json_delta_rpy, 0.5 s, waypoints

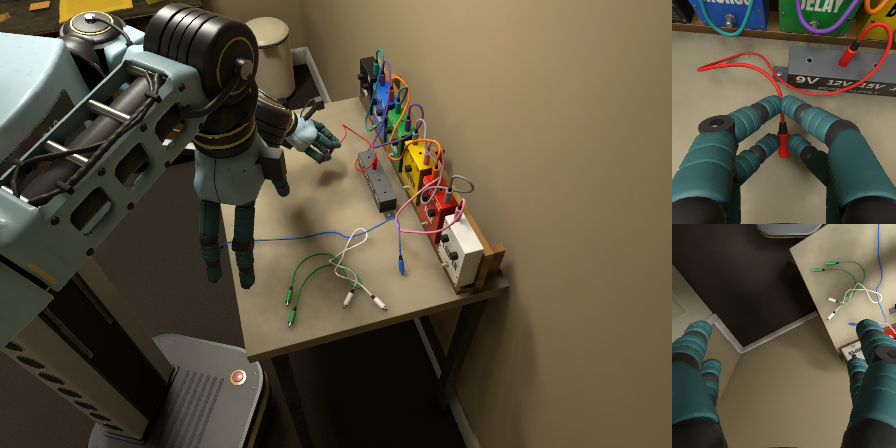R 411 -31 445, 0 0 -100, 0 100 0, 112, tips 19 -66 131, 19 66 131, -19 66 131, -19 -66 131. L 357 497 76, 56 37 -74, 55 -83 0, 0, tips 19 4 132, 19 -8 133, -19 -11 131, -19 10 131. Base. Camera 604 -349 888, -17 60 -78, 97 23 -4

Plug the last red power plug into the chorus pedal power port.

{"right": {"position": {"x": 0.0, "y": 0.3, "z": -0.1}}, "left": {"position": {"x": 16.9, "y": 17.9, "z": -7.3}, "rotation": {"roll": 12.9, "pitch": -18.8, "yaw": -14.8}, "thumb": {"thumb_x": -0.1, "thumb_y": -6.5, "thumb_z": -2.8}, "index": {"index_x": 0.0, "index_y": 9.4, "index_z": -3.9}, "middle": {"middle_x": 0.0, "middle_y": 7.1, "middle_z": -2.6}, "ring": {"ring_x": 0.0, "ring_y": -6.0, "ring_z": -2.1}}, "base": {"forward": 0.0, "left": -0.1, "turn_left": 0.0}}
